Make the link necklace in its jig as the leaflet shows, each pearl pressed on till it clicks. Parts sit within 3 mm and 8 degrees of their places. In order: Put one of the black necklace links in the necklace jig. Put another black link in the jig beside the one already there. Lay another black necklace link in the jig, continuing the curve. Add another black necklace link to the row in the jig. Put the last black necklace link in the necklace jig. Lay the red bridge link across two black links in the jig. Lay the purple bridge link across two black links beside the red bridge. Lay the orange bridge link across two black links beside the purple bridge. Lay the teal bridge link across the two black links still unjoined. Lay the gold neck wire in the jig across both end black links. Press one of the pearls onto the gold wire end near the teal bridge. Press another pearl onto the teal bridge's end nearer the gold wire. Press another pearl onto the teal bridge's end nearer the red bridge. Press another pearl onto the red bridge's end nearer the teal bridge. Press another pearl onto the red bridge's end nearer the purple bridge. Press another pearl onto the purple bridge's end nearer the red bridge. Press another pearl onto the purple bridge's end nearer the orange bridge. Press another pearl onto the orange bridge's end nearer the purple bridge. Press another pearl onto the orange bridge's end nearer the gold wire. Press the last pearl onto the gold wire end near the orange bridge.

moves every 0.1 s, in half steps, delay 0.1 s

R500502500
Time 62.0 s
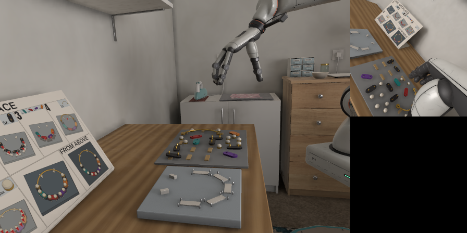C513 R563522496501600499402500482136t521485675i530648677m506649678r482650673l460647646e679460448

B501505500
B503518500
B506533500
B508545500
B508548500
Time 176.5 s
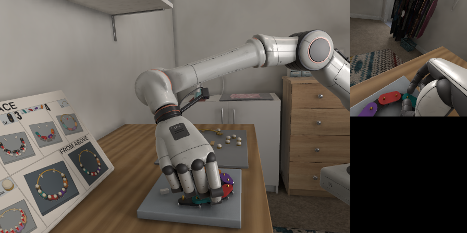C513 R516575377524597502521497402007t525546655i525584657m509564589r486561579l469560572e589501425

R501500501t500502499i500498499
Rt500499500i500501500
R503498500
R503490500i500501500
R503480503500502500500t500501500i500502500m500499505r500499502l500499502
R502464511500508500500m500499508r500497509l501497507
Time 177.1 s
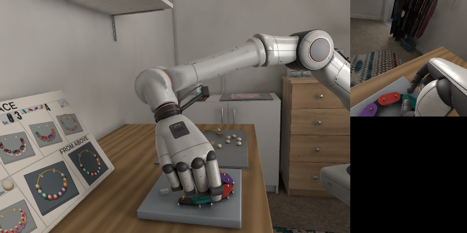C513 R516574377524597502521497402008t525545655i525585657m509564589r486561579l469560572e590501425

R503454527500518500500m500499508r500499507l501498505
R505462555500536500500m500500508r500499504l501498507
R508482582500554500500m500499508r500500503l501499506
R511494599499564501500m500499505l501499505
R510498608500570503500t499501500m499500503r500500503
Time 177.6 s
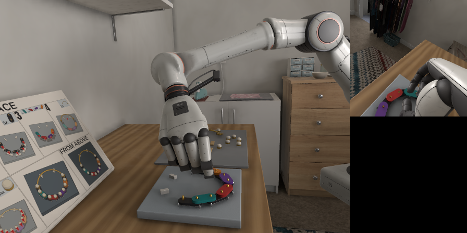C513 R517566390524597495489497401007t525546655i525587657m509562603r486558589l470556582e599489432

R510500608501572501500r500500503l500500502
R510502608501572501500r500500503
R510502608503572503500m500500501r500499502
R512500607503570503500r500499502
R513500605504570502500
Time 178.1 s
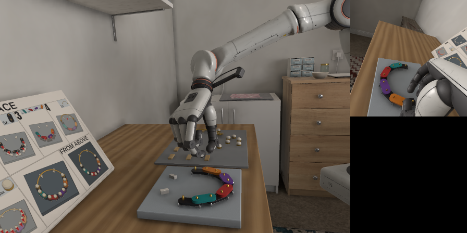C513 R520566418516597481429497430006t524547655i525587657m509562605r486558593l469556585e624474442

R512502607504572502500
R512502607504572502500
R512500607504572502500
R512500607506570500500
R510500602504568499500
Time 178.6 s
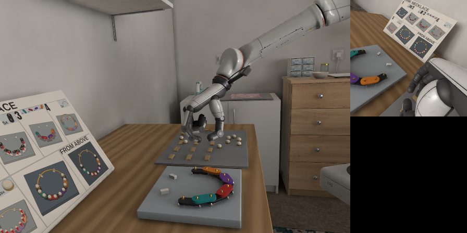C513 R522565446501597475401498489006t524547655i525587657m509562605r486557594l469556585e644469442

R509502592504562499500
R508502582506556500500
R509502577506552500500
R507500570504548499500
R505502567504546499500
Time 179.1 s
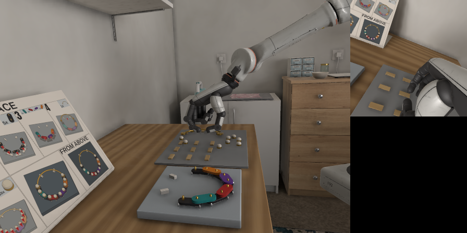C513 R524566469489597479410499543006t524547655i525587657m509562605r486557594l469556585e652468439

R505502567504546499500
R506502568504546499500
R506502568503546497500
R506502571503550497500
R507502584503558497500
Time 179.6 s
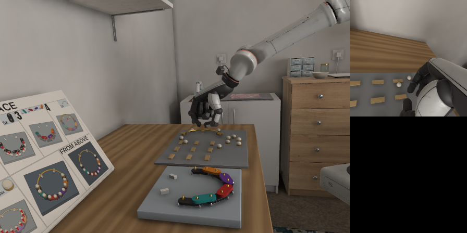C513 R526566488482597485437501577006t524547655i525587657m509562605r486557594l469556585e652468440

R508502597503566497500
R509502604503570497500
R508504602503572497500
R508510599504568496500
R508520591504562496500
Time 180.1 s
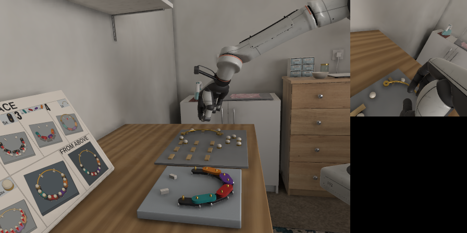C513 R528566514478597497494502600006t524547655i525587657m509562605r486557594l469556585e641469444

R505534567503548497500
R503540541503530497500
R502532520504514499500
R501520507
R500510500
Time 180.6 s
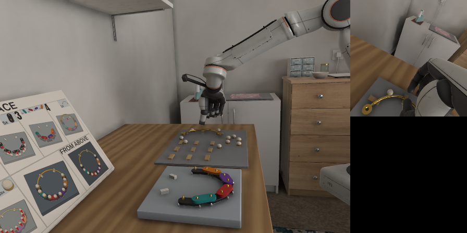C513 R529573528480598505525500597006t524547655i525587657m509562605r486557594l469556585e627474451

hold
R501502499500500500500
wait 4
R500500497
hold
hold
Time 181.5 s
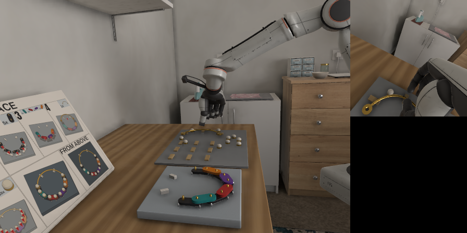C513 R529574528480598505525500597006t524547655i525587657m509562605r486557594l469556585e626475452

R503502500
R503508503
R504514507500502500500
R505518512
R505520514
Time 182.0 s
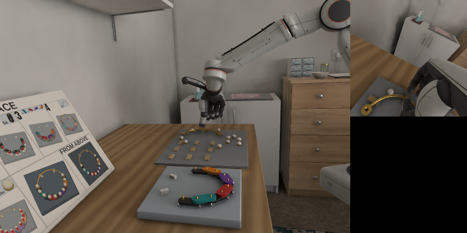C513 R529576529480598505526500597006t524547655i525587657m509562605r486557594l469556585e625475452

R505522509
R503522503
R501516499500500500500
R501512499
hold
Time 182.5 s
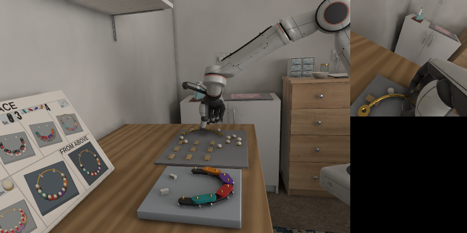C513 R530581530480598505526500597006t524547655i525587657m509562605r486557594l469556585e624476453

hold
hold
Rt500505500i500494500
hold
Ri500494499
Rt500503500i501494499
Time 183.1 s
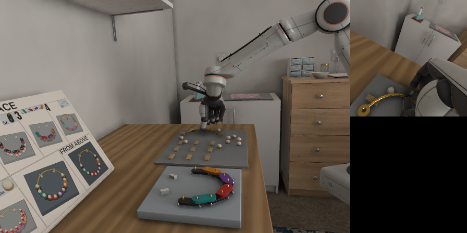C513 R530581531480598505526500597000t524552655i525582657m509562605r486557594l469556585e623476454

Ri501494500
Rt500503500i500495500
Rt500504500i500496500
Rt500504500
Rt500500499i501499499
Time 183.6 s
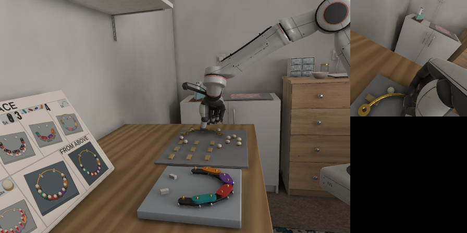C513 R530581530480598505526500597000t524556655i526576658m509562605r486557594l469556585e623476454

Rt501506496i502492495m500500498r500500498l501500498
Rt502514492i503485491m500500495r500500496l501500496
Rt503520489i503481488r500500496
Rm500500495r500500496l501501496
Rm500500496r500500496l501501496
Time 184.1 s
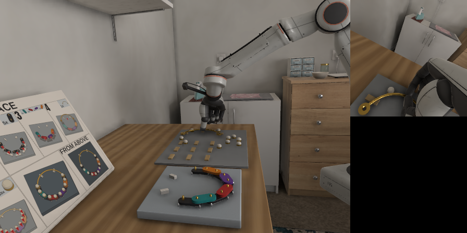C513 R530581531480598505526500597000t524556655i527575657m509562600r486557590l470556581e623476454

Rm500500496r500500496
Rm500500496r500501496l500501497
Rm500500496r500501496l500501497
R501496499m500500496r499501496l500501497
R501486499m500501496r499501497l500501497
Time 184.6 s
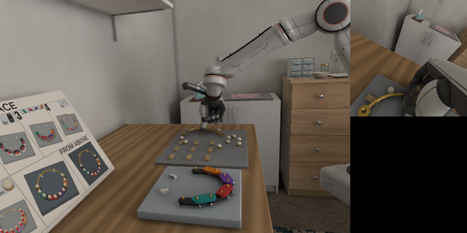C513 R530581530480598505526500597000t525556655i527575657m509562593r486558583l470558575e623476454

R499466490500498500500
R494444473500492500500m500502498r500502498l500501498
R485434443500480500500
R475440406499468499500
R465456380499458499500r499502499
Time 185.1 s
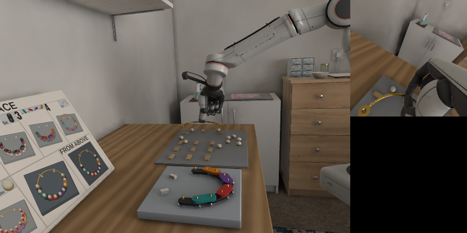C513 R527569522480598503516500599000t525556655i528575657m509564589r486560580l469560572e629473450

R462480368497454500500
R462496368496454501500
R462502366496452501500
R461502367497452500500
R461502364496452501500
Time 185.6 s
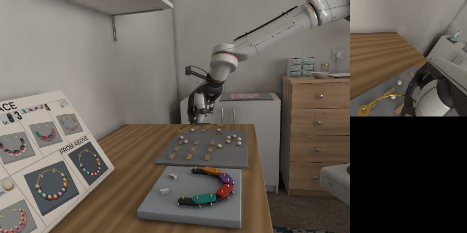C513 R516564486481598494473501596000t525556655i528575657m509564589r485561579l469560572e638470441

R461502367496452501500
R461502364496452501500
R460502366494452500500
R460502366494452500500
R461502367496452501500
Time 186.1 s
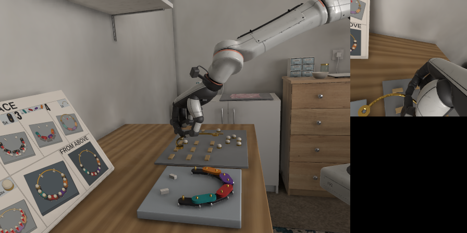C513 R505564450487598486435503576000t525556655i528575657m509564589r485561579l469560572e638470437

R461502367496452501500
R460502366496452501500
R460504366496452501500
R465512377496458498500
R468526396496464498500
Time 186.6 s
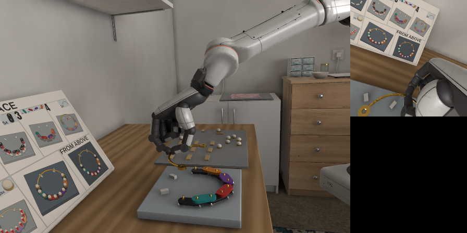C513 R495565414496598481409504541000t525556655i528575657m509564589r485561579l469560572e629472433

R478532430496474501500
R489528464494486503500
R498514489
R501508499
R501504501499500501500
